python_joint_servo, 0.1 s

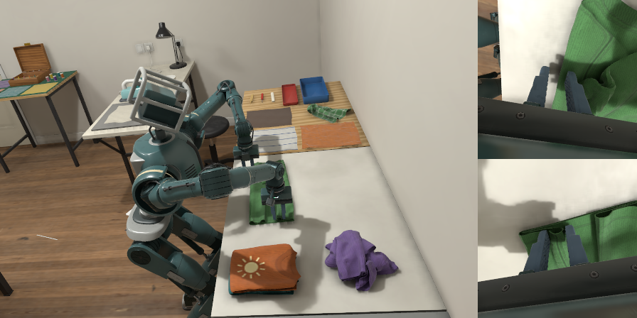R joints 120 29 -128 103 -68 64 -30, 451 -135 24, 1 1 -100, -100 -1 -1, 24. L joints 118 53 -118 135 99 -74 -12, 318 186 29, 0 -1 -100, 100 1 0, 24. Torso joints 252. Base. Camera 519 -1228 950, -14 85 -51, 99 8 -14
right.servo_j([2.089, 0.510, -2.226, 1.806, -1.188, 1.116, -0.519])
right.gripper.move(0.024)
left.servo_j([2.063, 0.919, -2.067, 2.353, 1.720, -1.296, -0.218])
left.gripper.move(0.024)
torso.move(0.252)
base.move(0.000, 0.000, 0.000)

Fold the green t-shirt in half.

right.servo_j([2.085, 0.550, -2.198, 1.887, -1.233, 1.128, -0.454])
left.servo_j([2.088, 0.928, -2.091, 2.403, 1.721, -1.280, -0.186])
torso.move(0.253)
